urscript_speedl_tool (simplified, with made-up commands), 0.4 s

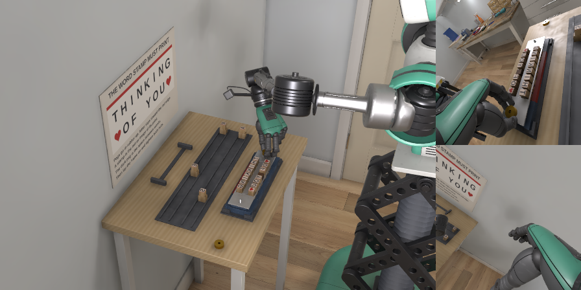R 243 661 1636, 0 100 0, -93 0 38, 96, tips 15 -12 123, 21 106 124, 4 106 125, -13 107 122, -28 104 102. L 144 1050 1361, 1 100 -3, -38 3 93, 19, tips 15 -30 124, 24 -63 125, 6 -63 125, -10 -43 56, -22 -42 51. Base. Camera 1939, 0 60 80, 100 0 0

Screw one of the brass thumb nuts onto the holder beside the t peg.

right: speedl(in_tool([0.000, 0.000, 0.000, 0.00, 0.00, 0.00]), a=5)
right: rq_move(0)
right: set_thumb([0.000, 0.000, 0.000])
right: set_index([0.000, 0.000, 0.000])
right: set_middle([0.000, 0.000, 0.000])
right: set_ring([0.000, 0.000, 0.000])
right: set_little([0.000, 0.000, 0.000])
left: speedl(in_tool([-0.002, -0.001, -0.005, 0.00, -0.03, -0.70]), a=5)
left: rq_move(191)
left: set_thumb([0.000, 0.012, 0.002])
left: set_index([0.000, -0.013, 0.001])
left: set_middle([0.000, -0.013, 0.000])
left: set_ring([0.000, 0.000, 0.000])
left: set_little([0.000, 0.000, 0.000])
set_base([0.000, 0.000, 0.000])
